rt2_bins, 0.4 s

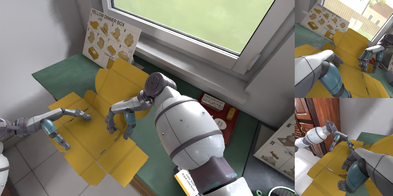R 751 233 830, -50 -6 -87, 4 100 -9, 43, tips 21 26 153, 30 88 154, 6 91 154. L 691 402 802, 12 -86 -50, -99 -14 1, 119, tips 21 13 152, 30 -130 154, 6 -130 154. Base. Camera 551 49 1347, 61 23 -76, 42 -91 6

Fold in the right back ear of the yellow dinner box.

0 134 127 123 128 128 128 167 128 128 128 128 129 128 128 127 128 128 128 128 128 128 128 1 128 128 128 128 128 128 128 128 128 128 128 128
